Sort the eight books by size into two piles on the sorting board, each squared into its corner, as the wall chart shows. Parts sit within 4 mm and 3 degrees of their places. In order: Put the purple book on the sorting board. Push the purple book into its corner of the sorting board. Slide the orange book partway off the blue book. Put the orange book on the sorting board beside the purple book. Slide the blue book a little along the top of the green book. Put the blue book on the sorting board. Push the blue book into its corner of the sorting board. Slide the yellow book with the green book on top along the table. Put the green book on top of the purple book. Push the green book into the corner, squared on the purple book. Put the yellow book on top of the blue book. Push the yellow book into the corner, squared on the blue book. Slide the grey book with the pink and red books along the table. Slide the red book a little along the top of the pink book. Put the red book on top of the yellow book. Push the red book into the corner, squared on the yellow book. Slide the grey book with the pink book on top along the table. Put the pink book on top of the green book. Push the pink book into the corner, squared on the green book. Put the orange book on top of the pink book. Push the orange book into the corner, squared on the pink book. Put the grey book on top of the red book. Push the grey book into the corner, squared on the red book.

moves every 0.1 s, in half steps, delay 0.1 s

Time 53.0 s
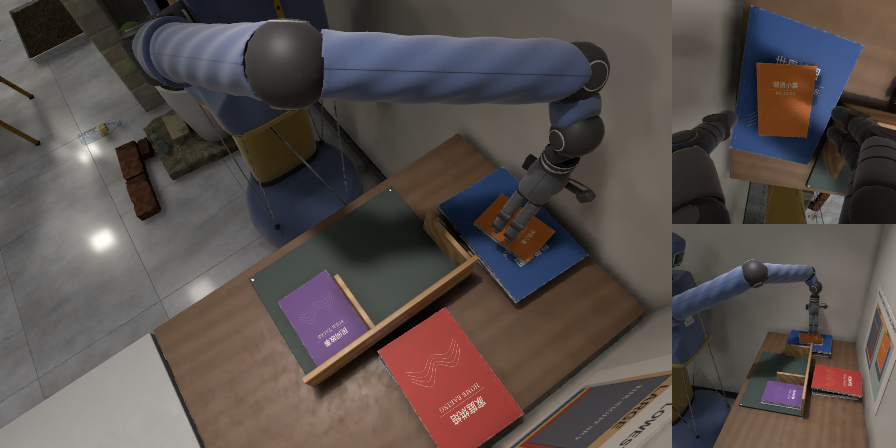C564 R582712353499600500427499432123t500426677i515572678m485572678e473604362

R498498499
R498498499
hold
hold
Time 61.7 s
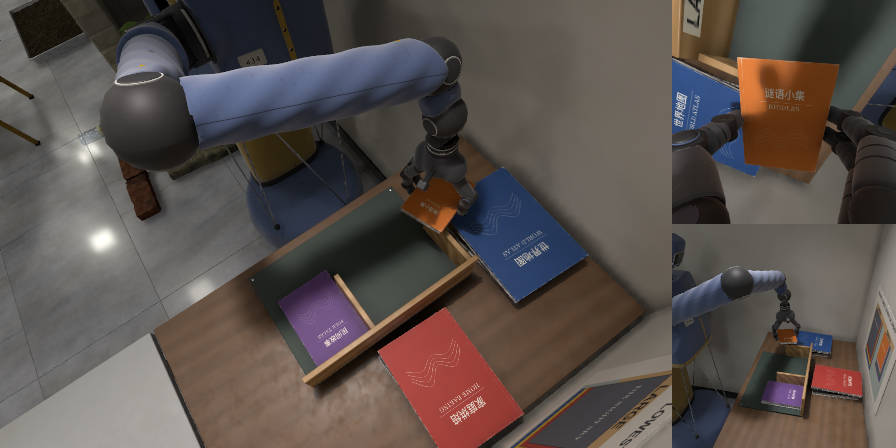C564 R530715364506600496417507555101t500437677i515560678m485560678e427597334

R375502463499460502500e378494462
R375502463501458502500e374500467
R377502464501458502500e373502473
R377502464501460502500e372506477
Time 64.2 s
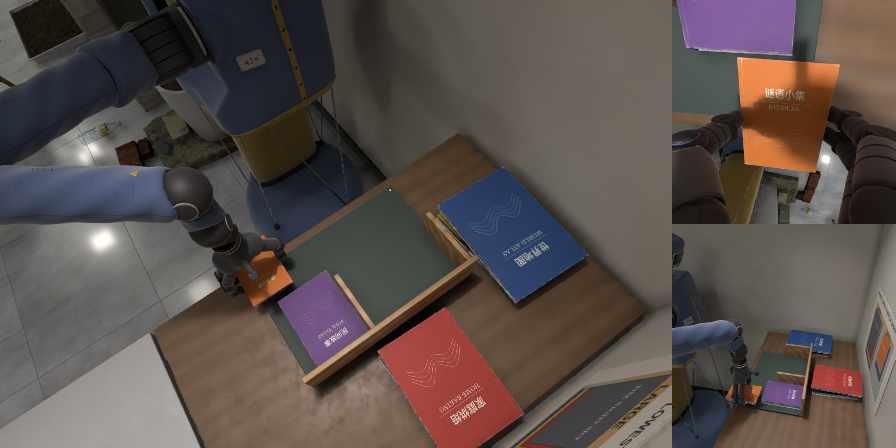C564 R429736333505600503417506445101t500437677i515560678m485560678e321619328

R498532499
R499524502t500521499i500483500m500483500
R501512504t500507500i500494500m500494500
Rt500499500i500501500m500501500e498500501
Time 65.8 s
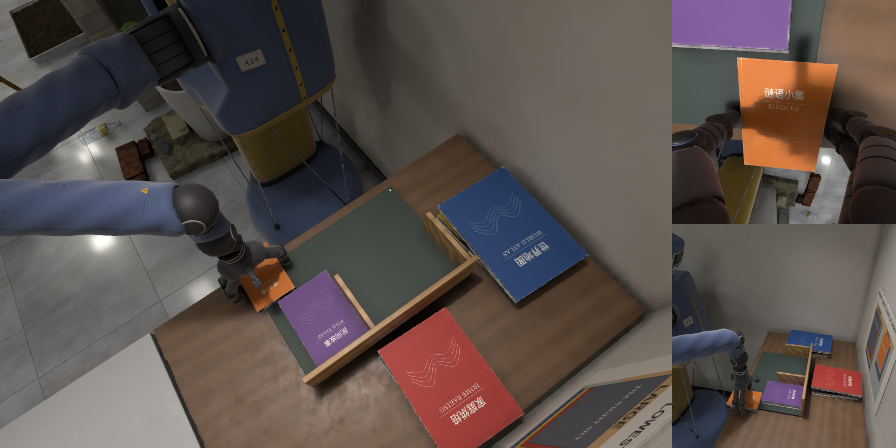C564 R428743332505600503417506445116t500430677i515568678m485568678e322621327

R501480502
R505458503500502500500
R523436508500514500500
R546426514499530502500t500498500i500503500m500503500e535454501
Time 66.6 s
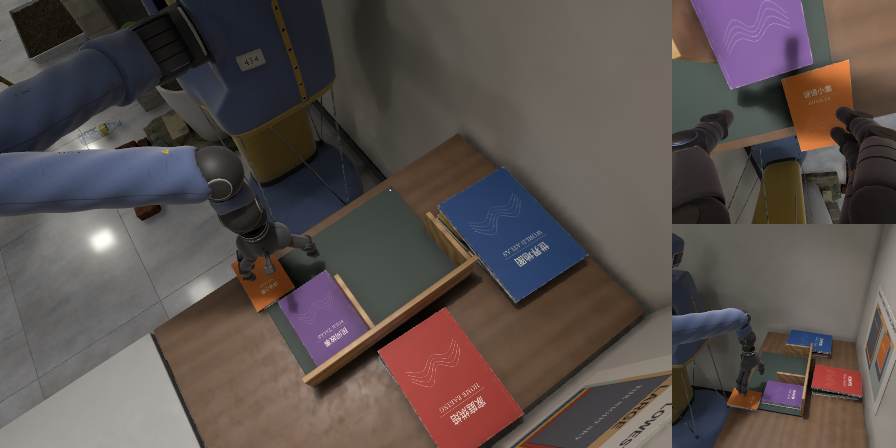C564 R450727337505600500401505490149t500413676i515586678m485583678e345607324

R615486528500574500500t500476487i500527485m500530485
R617486529501574498500t500477483i500527484m500528484e623484489
R621486528501576498500t500482485
R625486529500578500500t500490492
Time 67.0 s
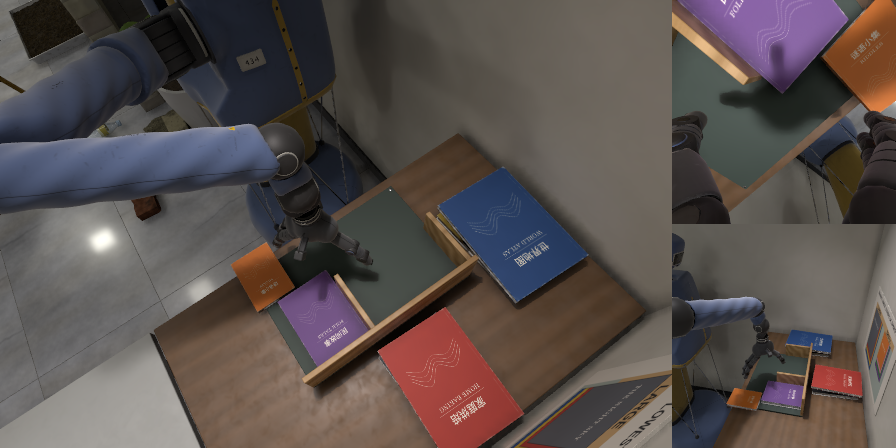C564 R476725342503600498411504545152t500385660i515615662m485615662e374602322

R624486531500578500500t500496496e629498503
R626484531501578498500e626500510
R624484531501578498500m500501499e621508513
R625486529501578498500e620514517
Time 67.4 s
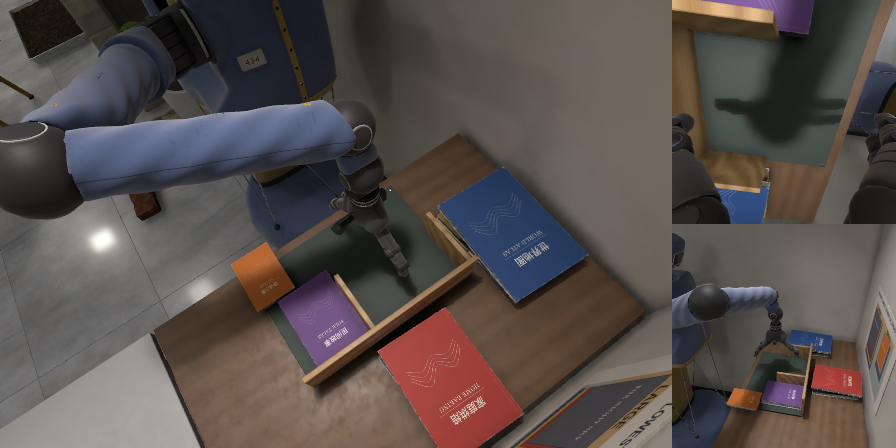C564 R503722348500600497452503588152t500382657i515618660m485618660e403601324

R625486529501578498500e618516523
R624486531501578498500e617492541
R626486531501578498500e615488549
R625484529501578498500e613484559
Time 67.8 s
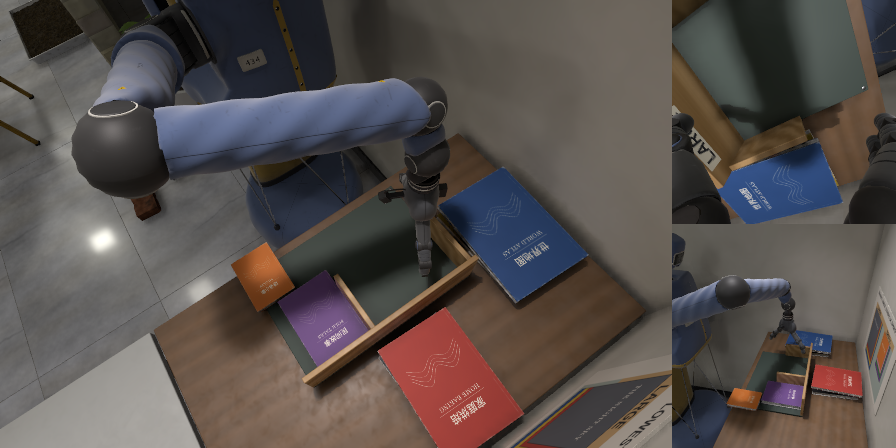C564 R527720353499600498502502600152t500382657i515618660m485618660e424601330

R625486529501578498500e607498557
R625486529501578496500e604516552
R621488528501576496500e600510561
R616486524499574496500e597514563
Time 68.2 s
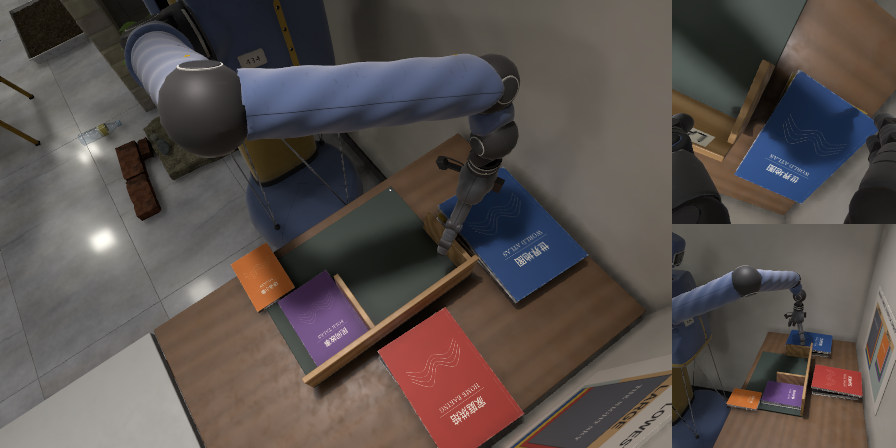C564 R558717359498600500564501577152t500382657i515618660m485618660e454601347

R595486523499560498500e579518554
R564492517499540498500e553506543
R533494507499522498500e527494530
R514494502499510496500
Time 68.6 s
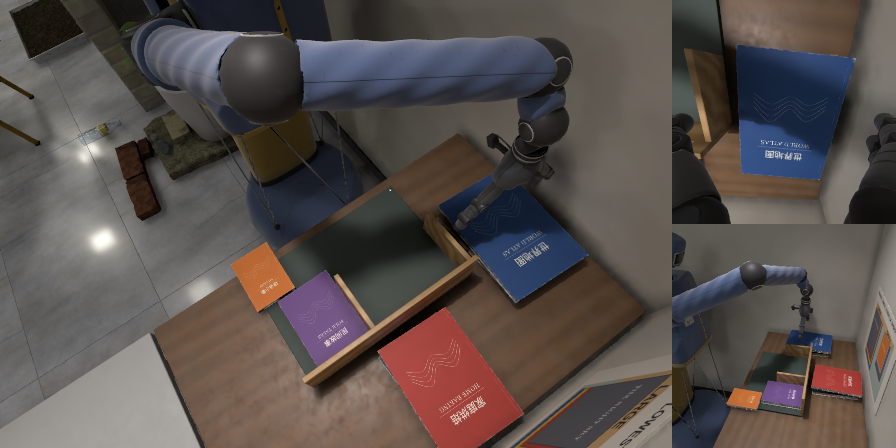C564 R573716363498600500586502551152t500382657i515618660m485618660e467601357

hold
hold
R499498502
hold
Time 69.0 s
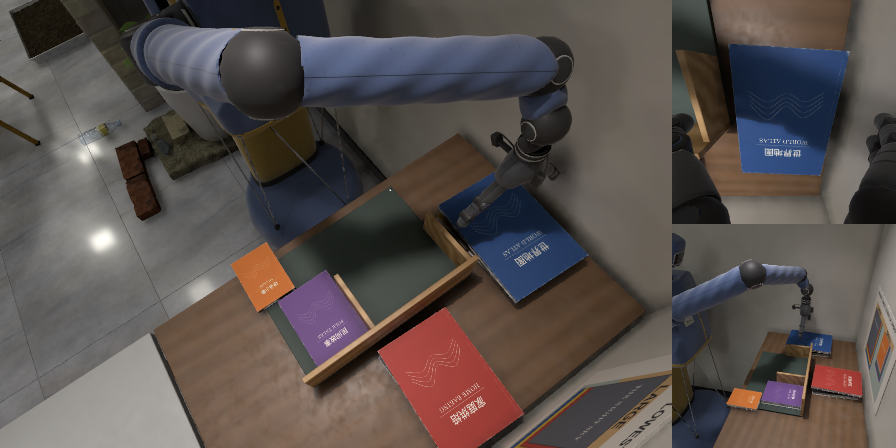C564 R574715362500600500587500550152t500382657i515618660m485618660e466601357

hold
R503514497
R508534492
R514562485
R517578482
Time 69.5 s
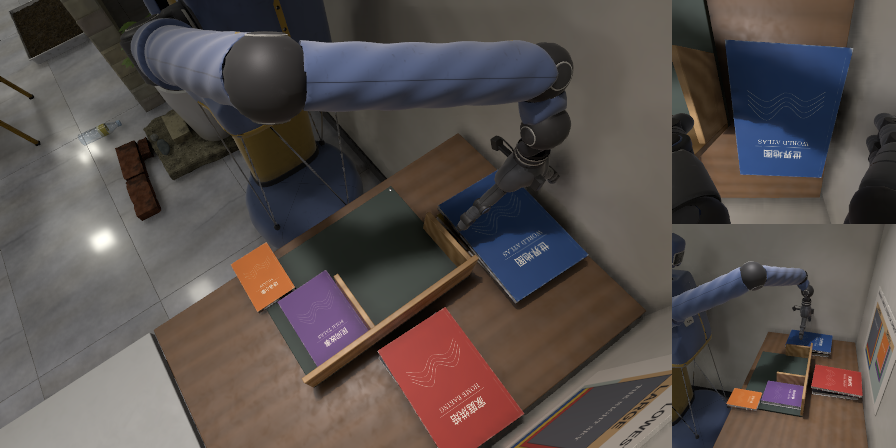C564 R575721361500600500587500550152t500382657i515618660m485618660e469607355

R514578485e528550497
R508562492e521540497
R502542501
R498530501
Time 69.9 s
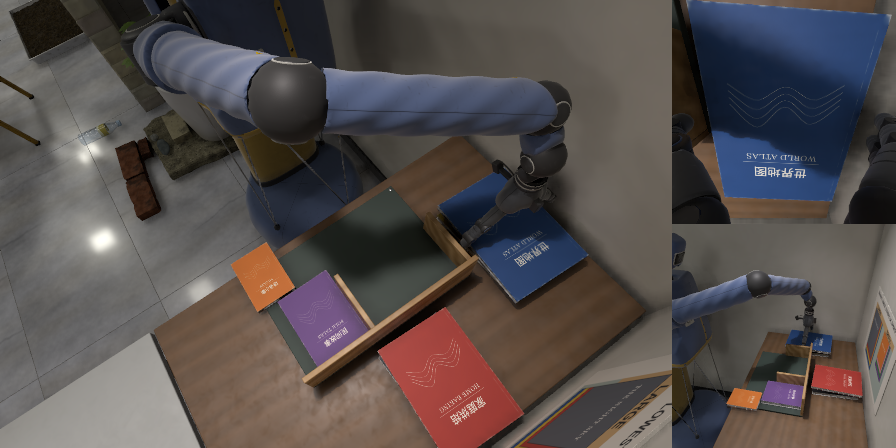C564 R578737358499600500587501550152t500382657i515618660m485618660e473615354

R499516502
R499504502
hold
Rt500504504i500495502m500495503
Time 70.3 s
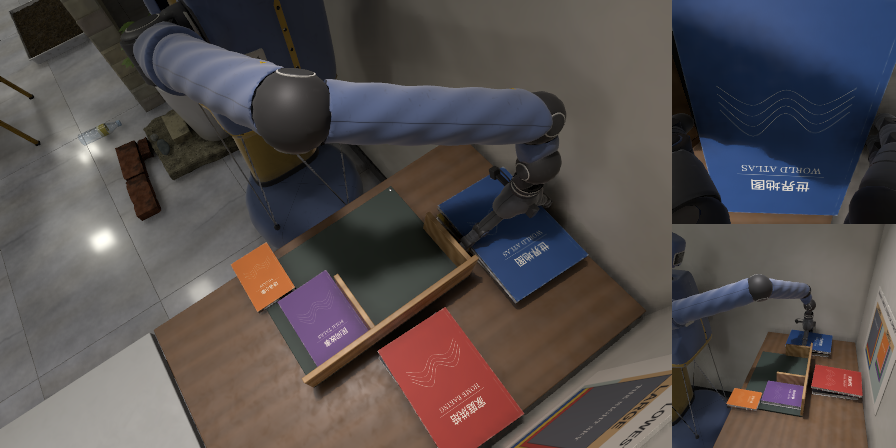C564 R577740358500600500587500550152t500382657i515618660m485618660e473617353

Rt500511510i500488508m500488508
Rt500504503i500497502m500497503
Rt500510506i500493505m500492505
Rt500517508i500487507m500486507
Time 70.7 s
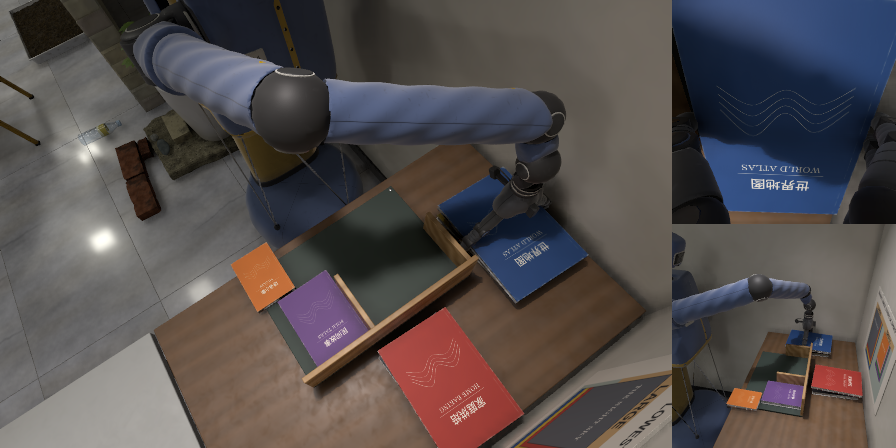C564 R577740358500600500587500550152t500387661i515614663m485614663e473617353

Rt500518510i500485509m500484509
R498500506t500518509i500484508m500484508
R489500520t500518509
R478500536t500518510
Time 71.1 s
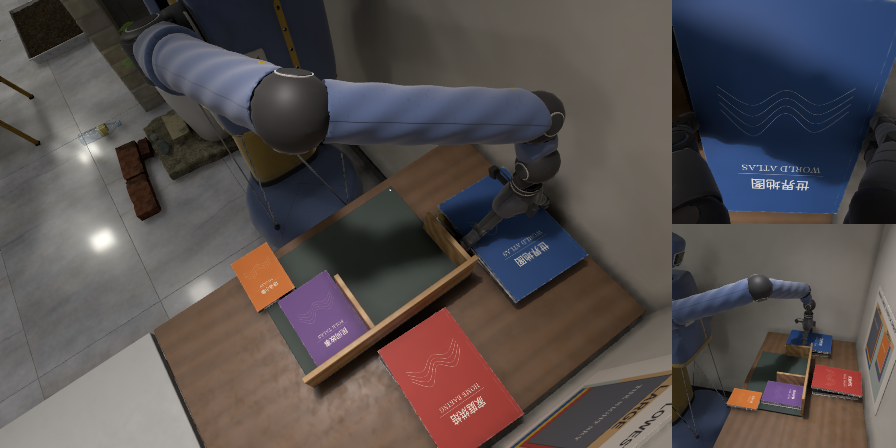C564 R577739358500600500587500550152t500388662i515612664m485612664e472617353

R471500546
R472500544499498502500t500514507i500489506m500489506
R482502528t500505503i500497502m500497502
R495502513t500499499i500501499m500501499
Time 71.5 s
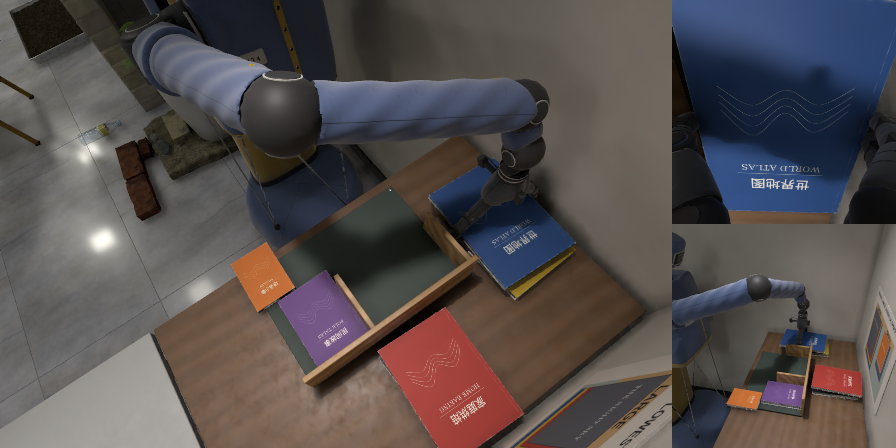C564 R572739367500600500586500551152t500388661i515612664m485612664e469615351

Rt500498498i500503499m500503499
hold
R499498504
hold
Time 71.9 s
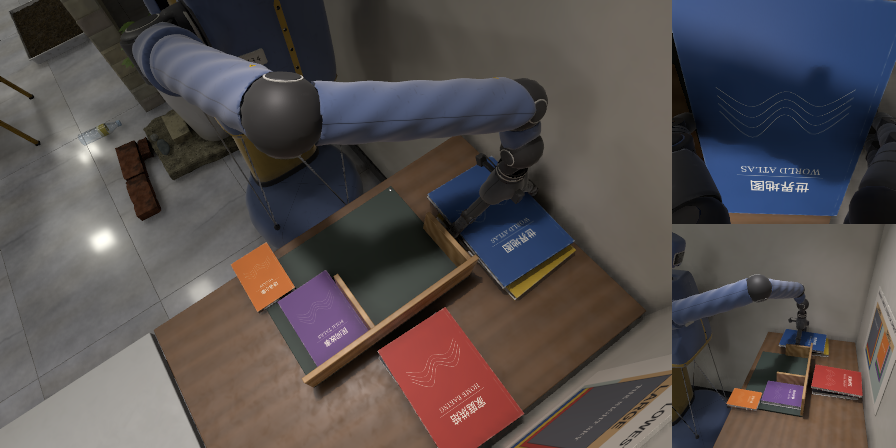C564 R572740367500600500586500551152t500385659i515615662m485615662e469616351

hold
hold
R499486502t500501501
R499472502e500484508
R499452502e497472512
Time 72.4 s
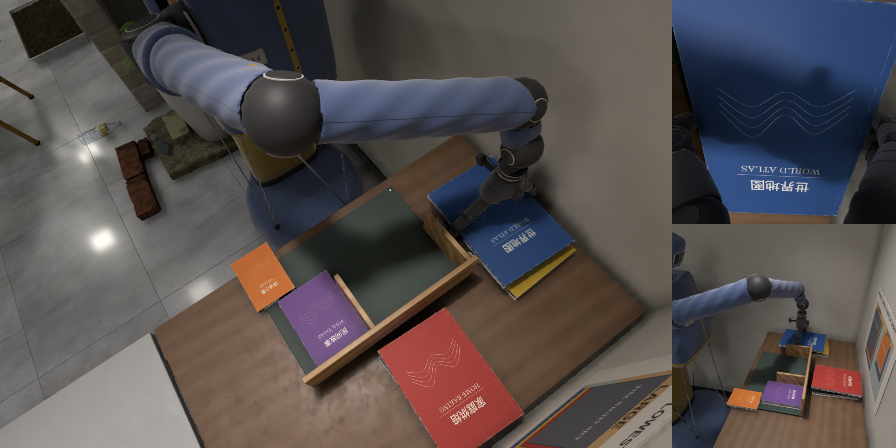C564 R572738367500600500586500551152t500386660i515615662m485615662e469613352

R499442502t500499501i500497501m500497501e495470513
R499450502t500507508i500489507m500489507
R501466502t500509508
R501482502t500513510i500490507m500490507
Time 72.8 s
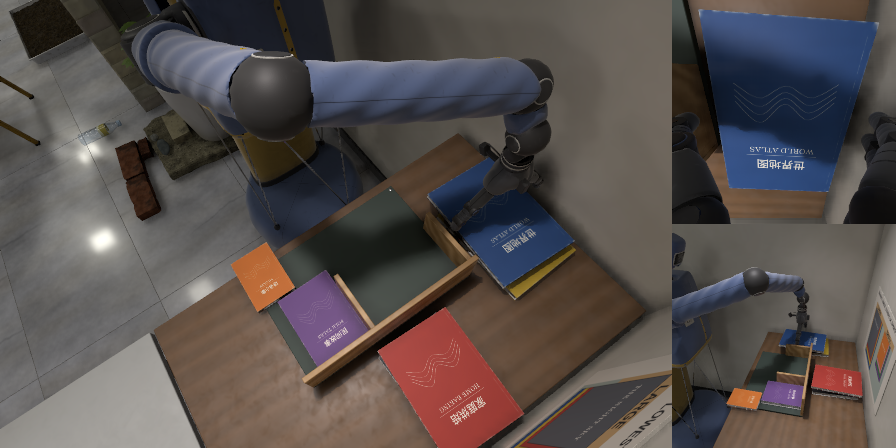C564 R572729367500600500586500551152t500386662i515612664m485612664e467608353

Rt500516510i500487509m500487509
Rt500513508i500488508m500487508
Rt500512506i500487507m500487507
Rt500509503i500486504m500487504
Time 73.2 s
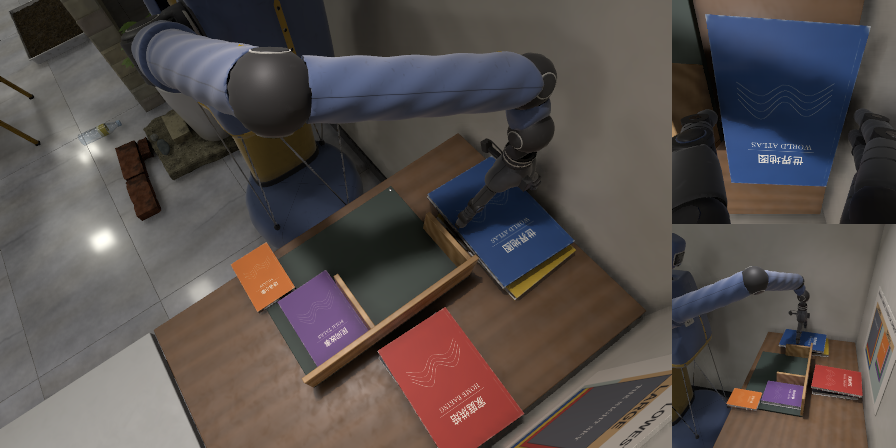C564 R572727367500600500586500551152t500405675i515596675m485596675e467607354

Rt500507501i500487502m500489502
Ri500488501m500488501
Rt500502500i500488500m500488500
Rt500506500i500489500m500489500
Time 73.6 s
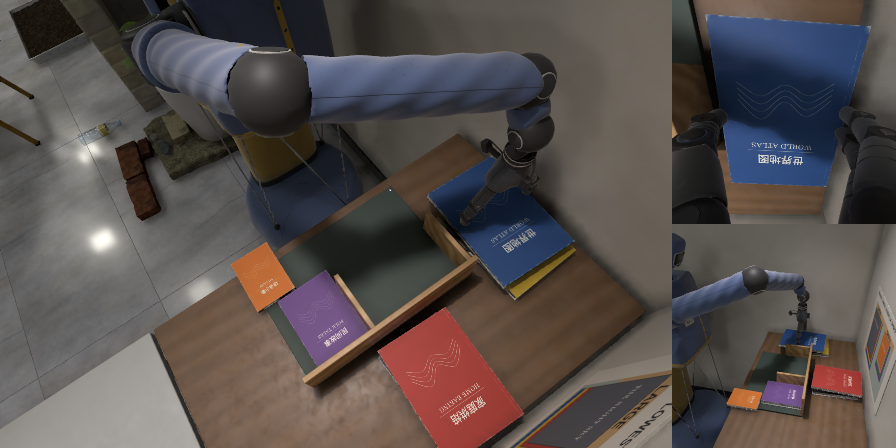C564 R572727367500600500586500551144t500413677i515580678m485581678e467607354

Rt500510500i500489500m500489500
Rt500510500i500489500m500489500 B499500500
Rt500509500i500489500m500489500 B492497500
Rt500508500i500489500m500489500 B480493500
